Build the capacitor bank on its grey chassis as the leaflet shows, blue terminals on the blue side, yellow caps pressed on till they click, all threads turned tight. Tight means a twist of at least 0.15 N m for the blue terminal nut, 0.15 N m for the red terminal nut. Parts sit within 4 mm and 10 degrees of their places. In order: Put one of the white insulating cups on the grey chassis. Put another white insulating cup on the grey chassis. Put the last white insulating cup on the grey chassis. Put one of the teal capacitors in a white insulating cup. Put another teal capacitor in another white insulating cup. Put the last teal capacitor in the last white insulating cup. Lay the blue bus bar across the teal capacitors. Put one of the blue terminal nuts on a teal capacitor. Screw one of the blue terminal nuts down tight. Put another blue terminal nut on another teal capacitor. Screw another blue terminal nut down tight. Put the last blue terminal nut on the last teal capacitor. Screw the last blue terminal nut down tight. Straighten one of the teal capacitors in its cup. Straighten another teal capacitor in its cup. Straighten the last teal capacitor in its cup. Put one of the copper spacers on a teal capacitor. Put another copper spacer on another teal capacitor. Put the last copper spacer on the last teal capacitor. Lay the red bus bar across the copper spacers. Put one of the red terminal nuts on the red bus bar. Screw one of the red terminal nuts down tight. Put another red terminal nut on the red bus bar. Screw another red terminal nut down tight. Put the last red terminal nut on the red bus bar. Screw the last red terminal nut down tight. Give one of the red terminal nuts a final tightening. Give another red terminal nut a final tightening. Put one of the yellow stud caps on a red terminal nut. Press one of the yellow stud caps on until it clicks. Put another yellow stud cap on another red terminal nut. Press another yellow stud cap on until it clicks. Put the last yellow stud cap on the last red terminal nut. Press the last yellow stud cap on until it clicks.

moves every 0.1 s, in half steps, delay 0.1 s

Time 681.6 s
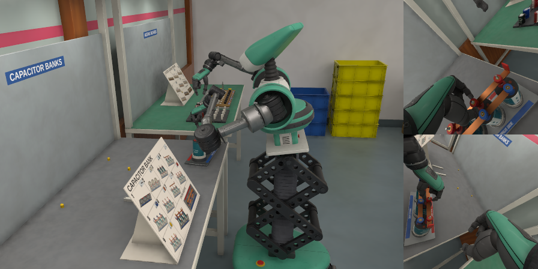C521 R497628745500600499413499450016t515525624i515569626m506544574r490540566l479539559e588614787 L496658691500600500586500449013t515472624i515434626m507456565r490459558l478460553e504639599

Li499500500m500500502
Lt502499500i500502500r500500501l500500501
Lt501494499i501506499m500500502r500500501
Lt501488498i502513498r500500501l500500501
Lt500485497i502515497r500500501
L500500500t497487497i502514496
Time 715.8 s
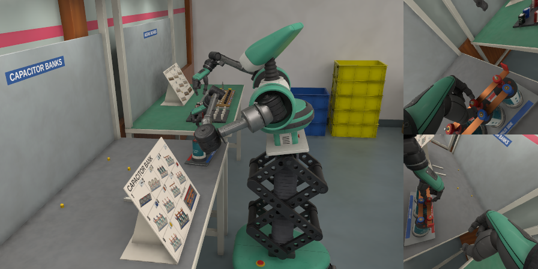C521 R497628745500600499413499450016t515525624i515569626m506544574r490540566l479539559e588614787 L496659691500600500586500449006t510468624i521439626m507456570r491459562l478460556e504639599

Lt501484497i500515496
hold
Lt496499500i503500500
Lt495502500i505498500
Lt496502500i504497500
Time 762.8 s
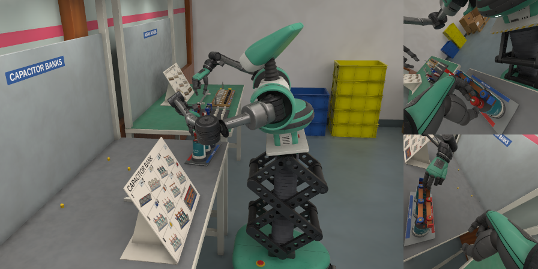C521 R497628745500600499413499450016t515525624i515569626m506544574r490540566l479539559e588614787 L488660669500600501436501423024t516472624i524432626m506434625r490458558l478459553e504622578

Ll501502504
Li499501499r500500502
Ll501501503
Lr500500502
Lt499501500m500499500r500500502
L502498499500494500500r500500502
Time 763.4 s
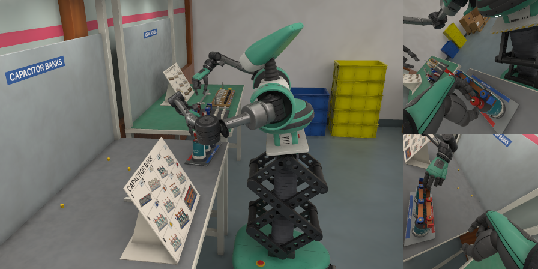C521 R497628745500600499413499450016t515525624i515569626m506544574r490540566l479539559e588614787 L488660669500600501436501423026t516473624i524432625m506433625r490459563l478461559e504622578

L502498499497484500500r500500502
L502498496497476500500
L502498496500470500500i500500501
L502500499500468500500l500500501
L500500500500466500500
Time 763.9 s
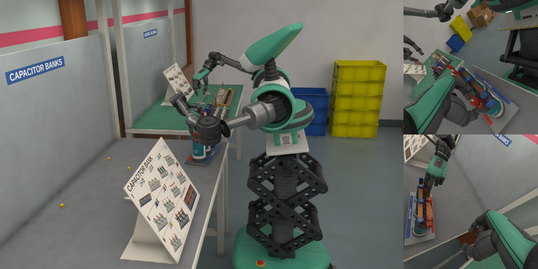C521 R497628745500600499413499450016t515525624i515569626m506544574r490540566l479539559e588614787 L488659669500600500451500413027t515474624i524432626m506432625r490459565l479461559e506622573

L500500500500466500500i500500499r500501501
L502498499500466500500
L503498500500468500500
L502498499500468500500e510488481
L502500499500470500500
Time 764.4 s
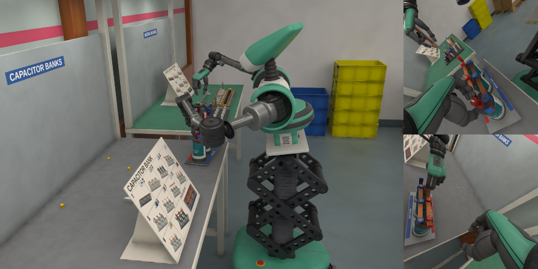C521 R497628745500600499413499450016t515525624i515569626m506544574r490540566l479539559e588614787 L488659669500600500479500402027t515474624i524432625m506432625r490460566l478461560e508620567

L502498499500476500500
L502498499500484500500
hold
hold
hold
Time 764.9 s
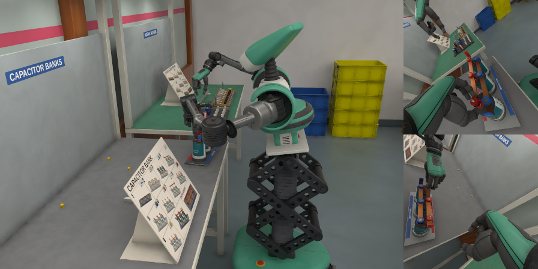C521 R497628745500600499413499450016t515525624i515569626m506544574r490540566l479539559e588614787 L488659668500600500494500400027t515474624i524432625m506432625r490460566l478461560e510619565

L503502500
L504504499t500498500i500501500m500502500
Lt500496500i500504500m500504500
Lm500504500
Lt500496500i500499500m500505500
Lt500497500m500499500
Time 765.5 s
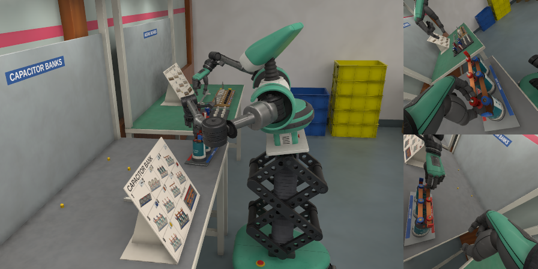C521 R497628745500600499413499450016t515525624i515569626m506544574r490540566l479539559e588614787 L489660668500600500494500400021t515470624i524434625m506435625r490460566l478461560e510619565

Lt500497500
Lt500497500
Lt500497500
Lt500497500
Lt500497500
Lt500493497i500504499m500504498r500500499l501500499
Lt501486495i499507498m500508497r500500497l501500497
Lt501490496i499505499m500506498
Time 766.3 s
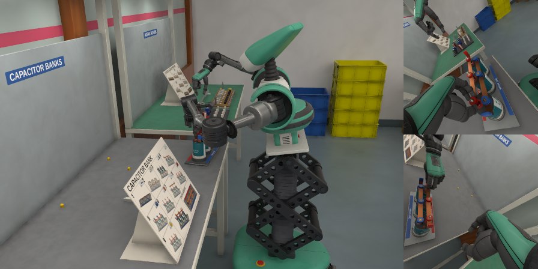C521 R497628745500600499413499450016t515525624i515569626m506544574r490540566l479539559e588614787 L489660668500600499494499400015t515464623i524433625m506435625r490460565l479461559e510619565

L501498502t502488496i499506499m500506498r500500497l501500497
Lt502485495i499507499m500507498r500500497
Lt502483494i499508498m500508497r500500497l501500498
Lt502482493i499508498m500508497r500500497l500500498
Lt502481493i499509498m500509497r500500497l500500498
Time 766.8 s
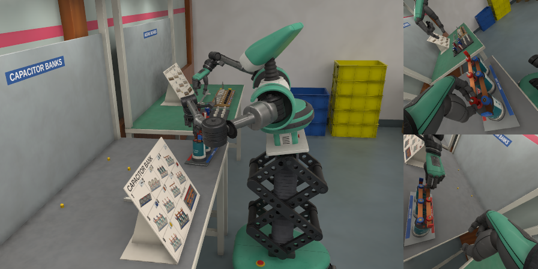C521 R497628745500600499413499450016t515525624i515569626m506544574r490540566l479539559e588614787 L489660668500600500494500400014t515464624i524434625m506436625r490460561l479461555e510619565

Lr500499497l500500498
L501498502500504500500t503480492i498509497l500499498
L501500502500514500500t503479491i498510497m500509496r500499498
L500500500500526500500t503478491m500510496r500499499l500499499
L500498500500534500500t503475490i498511497m500511496r500499499l500499499
